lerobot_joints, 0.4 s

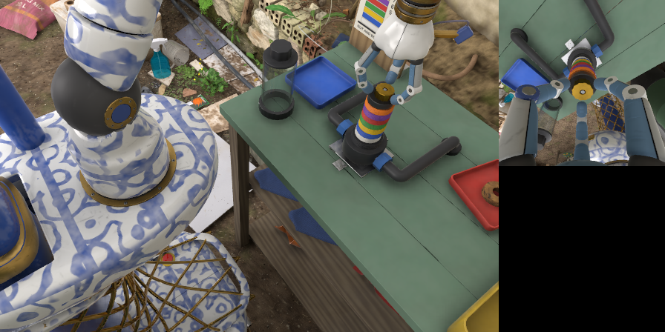R joints -12 32 -38 98 22 58 123, 512 -134 994, 0 -1 -100, -92 -40 1, 41, tips 0 -29 146, 25 14 146, -24 14 146. Torso joints 559. Base. Camera 9 -431 1499, 33 47 -82, 83 -57 0
{"j1.pos": -11.6, "j2.pos": 32.2, "j3.pos": -37.8, "j4.pos": 97.7, "j5.pos": 22.2, "j6.pos": 57.9, "j7.pos": 122.7, "grip.pos": 29, "thumb_x.pos": 0.0, "thumb_y.pos": -28.6, "thumb_z.pos": 146.5, "index_x.pos": 25.3, "index_y.pos": 14.3, "index_z.pos": 146.3, "middle_x.pos": -24.5, "middle_y.pos": 14.0, "middle_z.pos": 146.0, "t1.pos": 559.3, "forward.pos": 0.0, "left.pos": 0.0, "turn_left.pos": 0.0}

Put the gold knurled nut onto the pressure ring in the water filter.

{"j1.pos": -3.4, "j2.pos": 29.2, "j3.pos": -26.0, "j4.pos": 98.0, "j5.pos": 14.5, "j6.pos": 56.0, "j7.pos": 76.9, "grip.pos": 29, "thumb_x.pos": 0.0, "thumb_y.pos": -28.4, "thumb_z.pos": 146.7, "index_x.pos": 25.3, "index_y.pos": 14.5, "index_z.pos": 146.2, "middle_x.pos": -24.4, "middle_y.pos": 13.6, "middle_z.pos": 145.9, "t1.pos": 559.3, "forward.pos": 0.0, "left.pos": 0.0, "turn_left.pos": 0.0}
